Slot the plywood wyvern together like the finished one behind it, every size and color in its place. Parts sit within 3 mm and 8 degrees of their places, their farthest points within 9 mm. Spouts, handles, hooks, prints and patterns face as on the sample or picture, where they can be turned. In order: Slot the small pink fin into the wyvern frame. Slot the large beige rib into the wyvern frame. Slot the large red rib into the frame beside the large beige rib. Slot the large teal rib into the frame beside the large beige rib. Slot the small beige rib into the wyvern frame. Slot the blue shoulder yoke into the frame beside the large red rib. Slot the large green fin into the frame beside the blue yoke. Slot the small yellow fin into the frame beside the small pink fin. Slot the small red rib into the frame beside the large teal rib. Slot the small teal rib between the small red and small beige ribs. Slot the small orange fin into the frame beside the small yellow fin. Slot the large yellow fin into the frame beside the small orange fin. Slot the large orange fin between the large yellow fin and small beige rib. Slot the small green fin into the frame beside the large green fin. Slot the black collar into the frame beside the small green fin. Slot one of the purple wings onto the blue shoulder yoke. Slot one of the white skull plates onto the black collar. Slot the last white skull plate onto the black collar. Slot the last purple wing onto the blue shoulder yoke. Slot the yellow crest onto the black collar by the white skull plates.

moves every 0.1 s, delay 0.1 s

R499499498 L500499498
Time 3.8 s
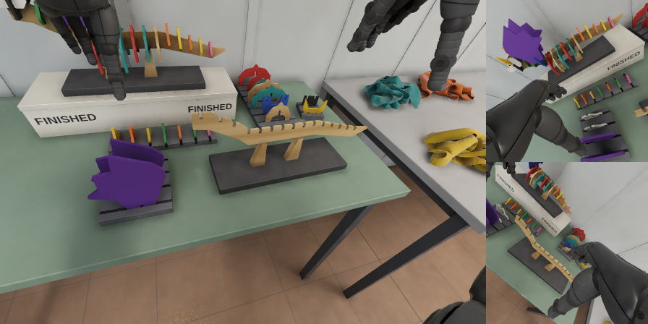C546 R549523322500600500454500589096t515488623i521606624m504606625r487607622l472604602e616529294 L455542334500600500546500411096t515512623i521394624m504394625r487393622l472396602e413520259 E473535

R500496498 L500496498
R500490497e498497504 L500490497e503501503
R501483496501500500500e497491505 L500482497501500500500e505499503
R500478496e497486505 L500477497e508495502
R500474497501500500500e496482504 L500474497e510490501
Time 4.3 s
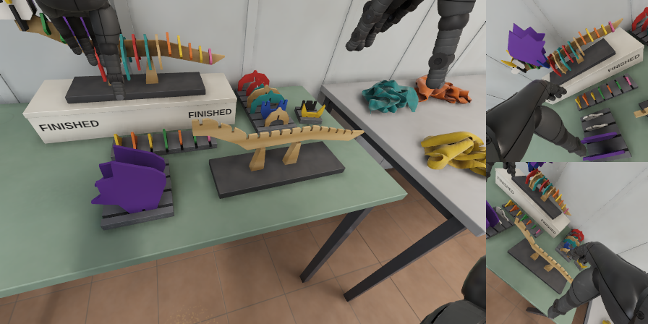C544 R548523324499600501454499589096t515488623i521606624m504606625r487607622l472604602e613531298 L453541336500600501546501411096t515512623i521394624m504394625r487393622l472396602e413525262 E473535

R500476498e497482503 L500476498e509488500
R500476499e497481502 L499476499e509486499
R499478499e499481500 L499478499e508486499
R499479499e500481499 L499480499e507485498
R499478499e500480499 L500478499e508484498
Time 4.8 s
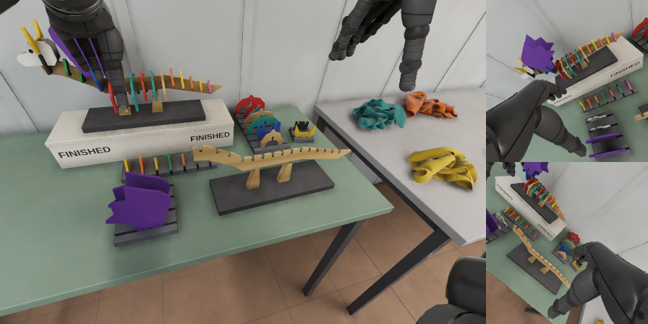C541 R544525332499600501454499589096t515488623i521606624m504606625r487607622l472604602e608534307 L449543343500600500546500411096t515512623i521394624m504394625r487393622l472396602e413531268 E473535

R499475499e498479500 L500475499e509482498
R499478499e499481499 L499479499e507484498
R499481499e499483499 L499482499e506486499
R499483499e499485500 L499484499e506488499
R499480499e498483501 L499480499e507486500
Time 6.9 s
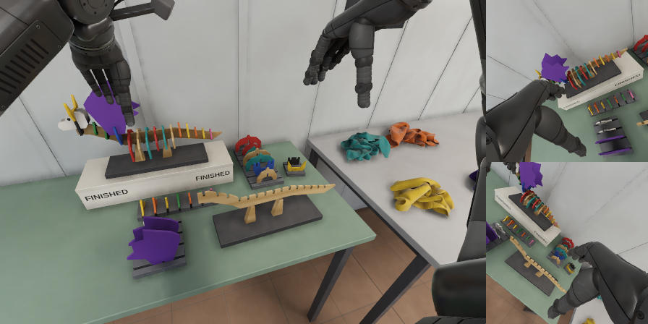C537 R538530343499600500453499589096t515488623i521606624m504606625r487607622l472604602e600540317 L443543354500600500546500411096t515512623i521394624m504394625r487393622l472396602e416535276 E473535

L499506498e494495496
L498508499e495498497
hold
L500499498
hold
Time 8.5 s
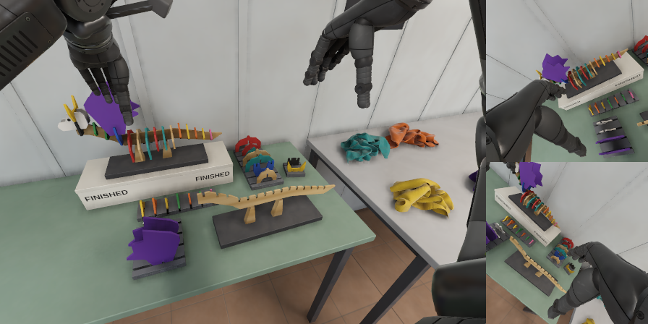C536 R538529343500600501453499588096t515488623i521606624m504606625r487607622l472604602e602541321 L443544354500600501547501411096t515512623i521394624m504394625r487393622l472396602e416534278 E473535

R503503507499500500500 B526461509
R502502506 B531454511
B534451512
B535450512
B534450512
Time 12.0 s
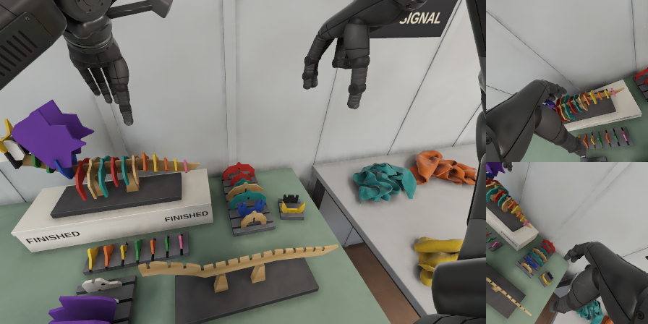C537 R533532339500600501462499593077t515500624i524590626m506594625r490540566l478539560e599536317 L443544354500600500546500411096t515512623i521394624m504394625r487393622l472396602e414534275 E473535

R467531475501518500500t500512500i500489500m500488500e491477498
R466534476501519500500t500513500i500489500m500488500e484472500
R466534478500519500500t500511500i500488500m500488500e477467501
R466535480500519500500t500510500i500488500m500488500e468466504
R466536481501520500500t500509500i500487500m500488500e457471511
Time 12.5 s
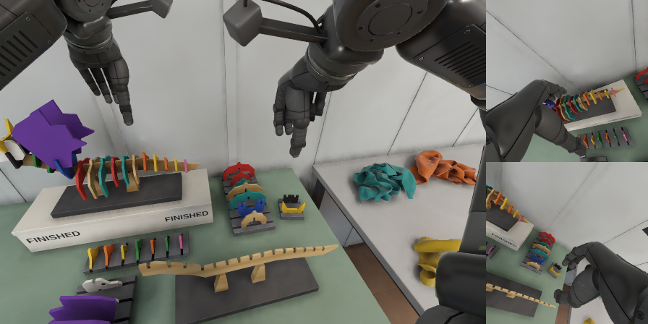C537 R516550327501600501495499600041t515518624i524572626m506575625r490540566l478539560e589520317 L443544354500600500546500411096t515512623i521394624m504394625r487393622l472396602e414534275 E473535

R465537485501520500500t500510500i500494500m500488500e447478515
R464538488500519500500t500510500i500494500m500495500
R464538493500519500500t500506500m500495500
R464538496501519501500t500504500
R465539501501520501500t500501499i500498499m500498499
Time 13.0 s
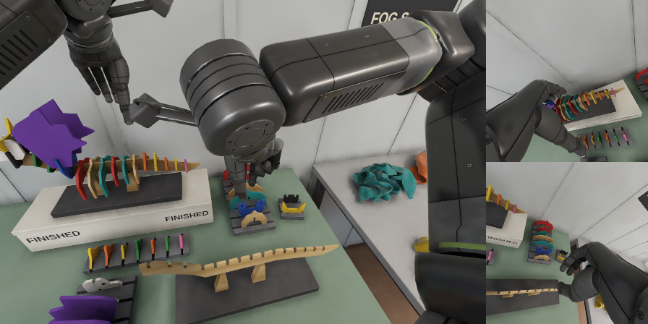C537 R498570322503600502530497595017t515530625i524561626m506563626r490540566l478539560e558513325 L443544354500600500546500411096t515512623i521394624m504394625r487393622l472396602e415534275 E473535

R466538505501519500500t500508497i499495498m500495498r500500498l501500498
R466538510501519500500t500501500i500499500m500499500r500501500l501500500
R467538513501519500500t500506499i499498500m500497500r500500499l500500499
R468537517501519501500t501510497i499496498m500496498r500501498l500501498e457522503
R469536520501519501500t500499501i500502500m500501500r500500501l500500501
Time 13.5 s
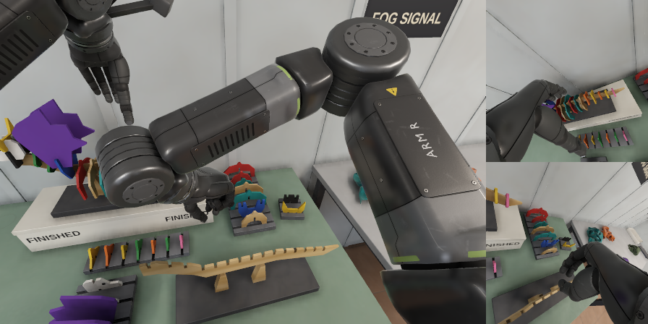C537 R481591327504600502561496579008t515535623i523558625m506559625r490540565l479539559e531523329 L443544354500600500547500411096t515512623i521394624m504394625r487393622l472396602e415534275 E473535

R471535522501519500500l500500501
R472535524501519500500r500500502
R473535526501519500500
R474535526501518500500
R476538525501519500500
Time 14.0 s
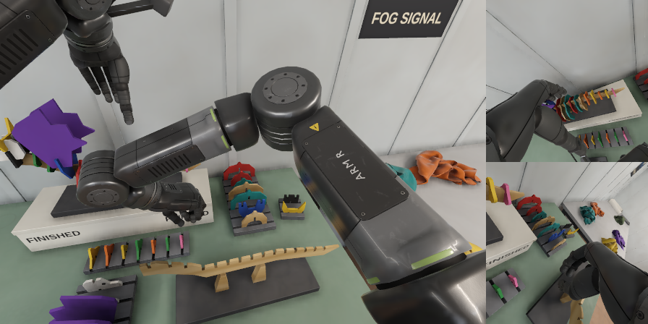C537 R465610339505600502585494553012t515533625i523560625m506560625r490540566l478539560e512540327 L444544354500600500547500411096t515512623i521394624m504394625r487393622l472396602e415533275 E473535

R479540523501519501500e469548490
R484543518501518501500e476557489
R490543512501516501500e480557486
R497536505501510500500e487544488
R500524501e494528492
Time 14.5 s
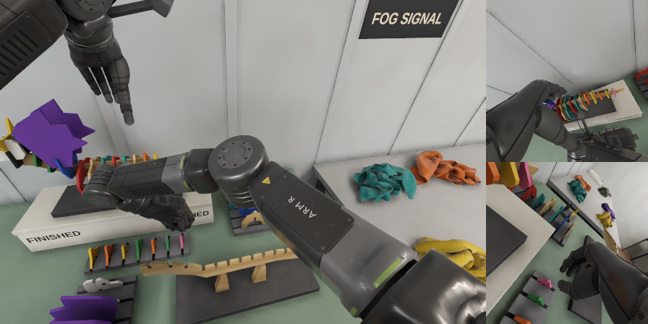C537 R456633349506600501597494523012t515533625i523560625m506560625r490540566l478539560e500566321 L444544354500600500546500411096t515512623i521394624m504394625r487393622l472396602e415534275 E473535

R501512500
R501503499500500501500
hold
hold
hold
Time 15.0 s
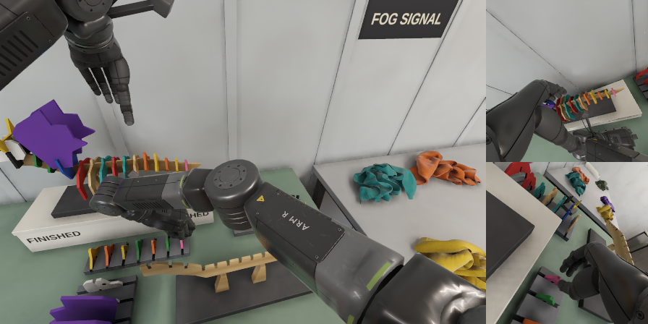C537 R456638349506600501597494522012t515533625i523560625m506560625r490540566l478539560e500570320 L444544354500600500546500411096t515512623i521394624m504394625r487393622l472396602e415534275 E473535

hold
hold
R502498499
R502497499
hold
hold
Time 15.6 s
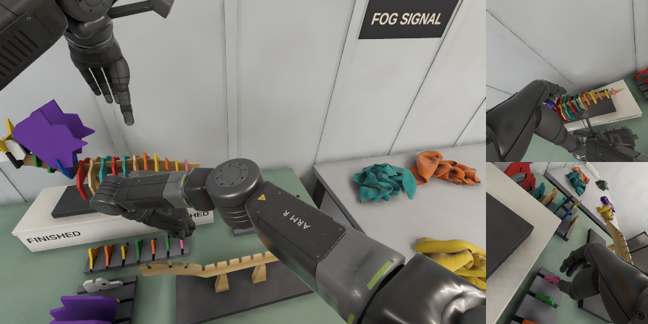C537 R456637349506600501597494522012t515533625i523560625m506560625r490540566l478539560e500569321 L444544354500600500546500411096t515512623i521394624m504394625r487393622l472396602e415534275 E473535

hold
R500507500
R500514502500501500500e494517492
R500517501e494519491
R501515499t500504500i500498501m500498501e495515493
R501510499t500506500i500496501m500496501e497509496
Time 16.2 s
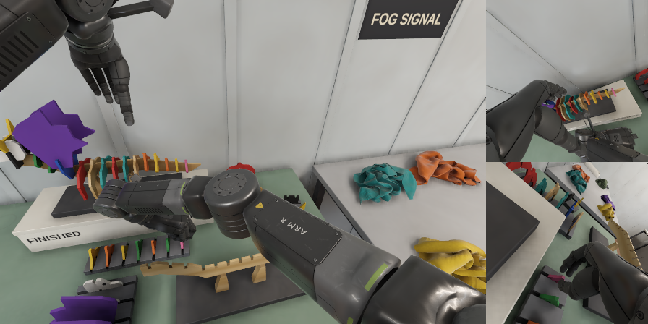C537 R456643350506600501598494521012t515533625i523560625m506560625r490540566l478539560e498576318 L444544354500600500546500411096t515512623i521394624m504394625r487393622l472396602e415534275 E473535

R501505499i500495500m500495500
R501500499t500505500i500493500m500494500
R501497499t500501499i500494499m500499499
R501493500t501509497i499495498m500497498r500500499l501500499
R501490500t502518493i498493496m500494496r500500497l501500497
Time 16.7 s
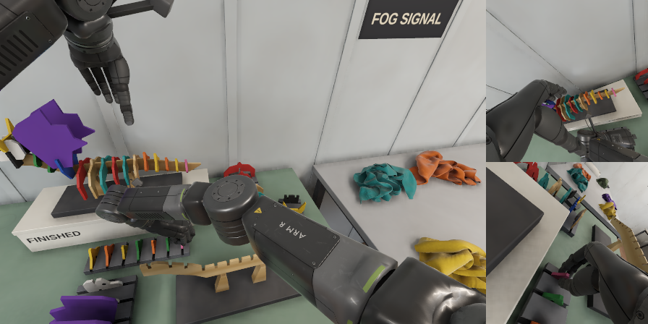C537 R456645350506600501598494521003t515537625i524554626m506556626r490540566l478539560e499576318 L444544354500600500546500411096t515512623i521394624m504394625r487393622l472396602e415534275 E473535

R501482499500497500500t502523491i498492496m500491496
R503477498500494499500i498491496r500500497
R508476498500488500500i498490496r500500497l501500497
R514479497500484500500m499490495e527479521
R520482496500482500500r500500497e530475522
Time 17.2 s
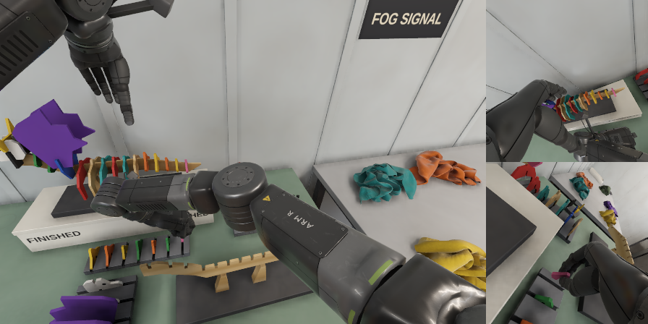C537 R458635350506600502594494534001t515540624i524555625m507556625r490540562l479539556e507569325 L444544354500600500546500411096t515512623i521394624m504394625r487393622l472396602e415534275 E473535

R522486495500481500500r500500497l500500498e530478519
R522488496500481500500e530483516
R522488496500481500500
R522489495500481500500t503520492r499501498l500501498e530482512
R523489495499481499500e527475509
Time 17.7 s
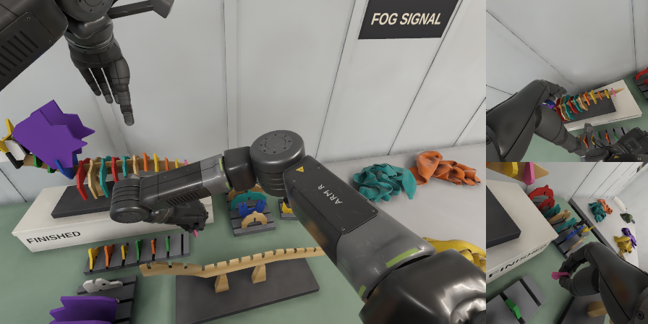C537 R469629348504600504577494564001t515540624i524555625m507556625r491540559l479539553e523558334 L444544354500600500546500411096t515512623i521394624m504394625r487393622l472396602e415534275 E473535

R522489495499481499500e528474507
R522488495500481500500r500501499l500501499
R523489494500481500500
R522489495500482500500
R522489496500481500500r500502499l500501500
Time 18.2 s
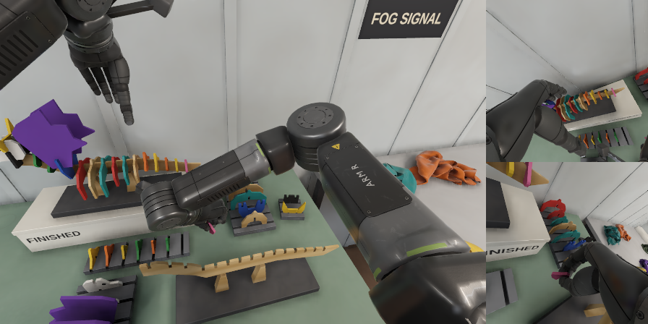C537 R481623346503600505550494586001t516540624i524555625m507556625r490541557l478541551e540548337 L444544354500600500546500411096t515512623i521394624m504394625r487393622l472396602e415534275 E473535

R522489496500481499500
R523489495500481499500
R522489495500481500500
R522489495500482500500
R522488495500482500500
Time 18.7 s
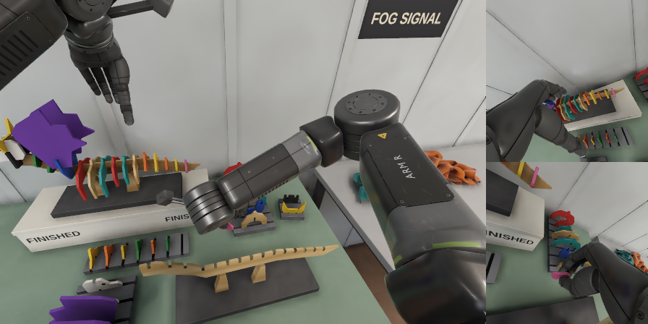C537 R493618344501600506518494598001t516540624i524555625m507556625r490543556l478542551e560543336 L443544354500600500546500411096t515512623i521394624m504394625r487393622l472396602e415534275 E473535

R522489495500481500500
R523489495500481500500
R522489496500481500500
R522489496500481500500
R522489495500481500500
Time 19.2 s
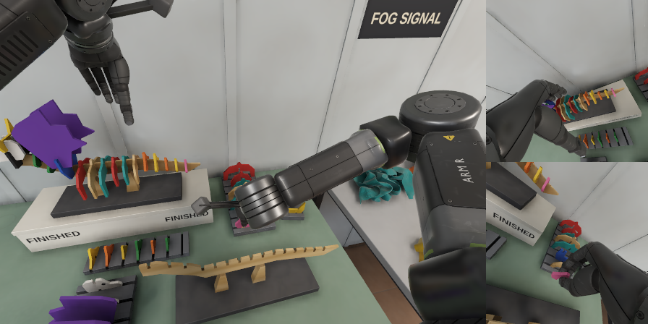C537 R505613342499600506483494598001t516540624i524555625m507556625r490543556l478542551e586543328 L443544354500600500546500411096t515512623i521394624m504394625r487393622l472396602e414534275 E473535

R522489494500481500500
R522489495500481499500
R522489495500481499500
R522489495500481500500
R523489495500481500500
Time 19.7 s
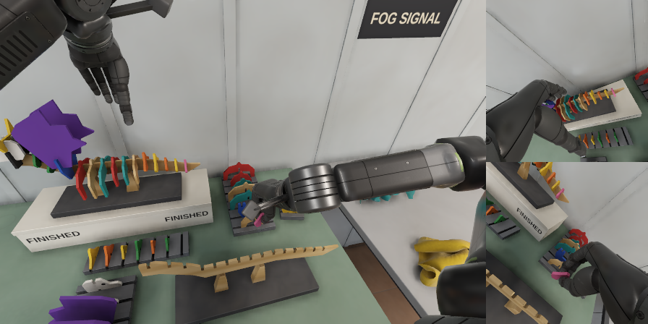C537 R516608340497600505451494587001t516540624i524555625m507556625r490543556l478542551e610550310 L443544354500600500546500411096t515512623i521394624m504394625r487393622l472396602e414534275 E473535

R523489495500481500500
R522489495500480499500
R521489495500480500500
R521490496500480500500
R522491496500481499500
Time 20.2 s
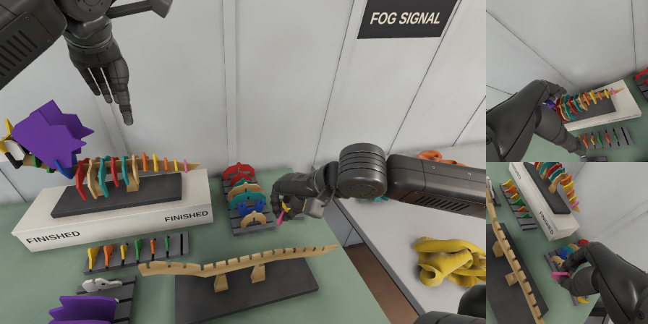C537 R528602338495600504424493565001t516540624i524555625m507556625r490543556l478542551e622562291 L443544354500600500546500411096t515512623i521394624m504394625r487393622l472396602e414534275 E473535

R523491495500481499500
R523492495500480500500
R523493495500480500500
R523495495500480499500
R523498495500480499500t504521491m498490495
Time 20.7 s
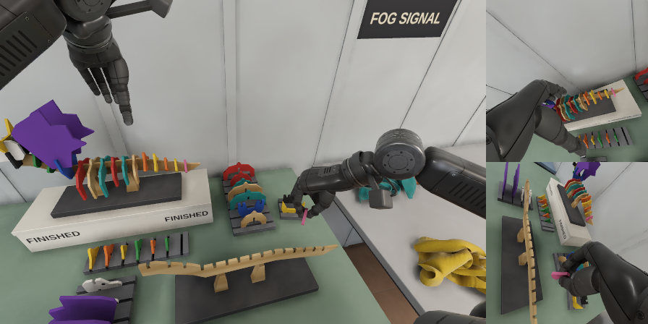C536 R540598336494600503407493535001t516540624i524555625m507556625r490543556l478542551e626568282 L443544354500600500546500411096t515512623i521394624m504394625r487393622l472396602e414534275 E473535

R522502495499481499500
R522506495499481500500
R519511496500480500500e501505496
R515516497500481500500e498503503
R510520498500481499500
